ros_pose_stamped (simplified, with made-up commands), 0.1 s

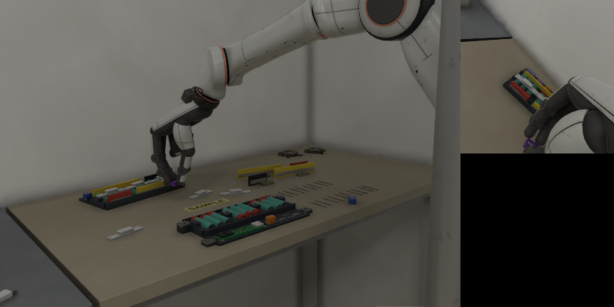R 530 565 872, 0 2 -100, 48 88 2, 10, tips 21 49 177, 34 80 178, 9 80 178, -14 58 86, -30 57 78. Base. Camera -518 355 1149, 98 7 -21, 7 -100 -3
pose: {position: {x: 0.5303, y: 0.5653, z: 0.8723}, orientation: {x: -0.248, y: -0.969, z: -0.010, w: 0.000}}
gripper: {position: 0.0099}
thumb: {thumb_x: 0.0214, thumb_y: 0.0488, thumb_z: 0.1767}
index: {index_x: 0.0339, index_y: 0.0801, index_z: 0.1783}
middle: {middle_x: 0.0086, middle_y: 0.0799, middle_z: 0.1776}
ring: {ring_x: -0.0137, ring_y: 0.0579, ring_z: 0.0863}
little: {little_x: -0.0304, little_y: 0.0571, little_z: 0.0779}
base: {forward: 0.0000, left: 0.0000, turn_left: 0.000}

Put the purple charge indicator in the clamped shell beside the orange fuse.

pose: {position: {x: 0.5089, y: 0.5171, z: 0.8723}, orientation: {x: -0.279, y: -0.960, z: -0.014, w: -0.002}}
gripper: {position: 0.0000}
thumb: {thumb_x: 0.0222, thumb_y: 0.0529, thumb_z: 0.1757}
index: {index_x: 0.0334, index_y: 0.0784, index_z: 0.1775}
middle: {middle_x: 0.0093, middle_y: 0.0786, middle_z: 0.1771}
ring: {ring_x: -0.0138, ring_y: 0.0581, ring_z: 0.0859}
little: {little_x: -0.0299, little_y: 0.0571, little_z: 0.0779}
base: {forward: 0.0001, left: -0.0001, turn_left: 0.000}
